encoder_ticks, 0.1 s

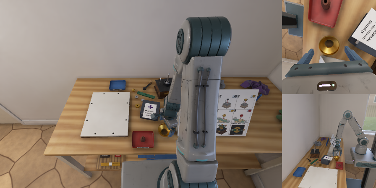R joints 1 31 -3 141 11 8 59, 372 -18 84, 0 0 -100, 95 30 0, 104. Torso joints 591. Base. Head -3 49. Camera 2 146 800, 66 -3 -75, -5 -100 0
2060,2398,2018,3657,2171,2139,2716,104,591,0,0,2048,2015,2602

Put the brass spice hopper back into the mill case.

2070,2430,2029,3651,2175,2113,2713,104,591,0,0,2048,2015,2601
